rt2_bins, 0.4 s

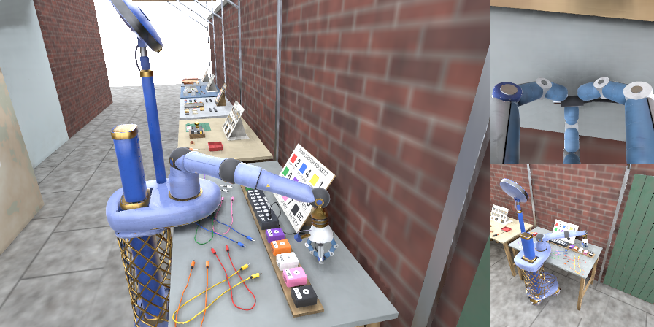R 549 -453 866, 9 -9 -99, 43 90 -5, 16, tips 0 -15 131, 14 8 131, -15 8 132. Base. Camera 112 -1262 1618, 17 91 -38, 98 -19 -2

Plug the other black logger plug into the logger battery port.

0 127 112 118 114 125 181 253 128 128 128 128 128 128 128 128 128 128 128 128
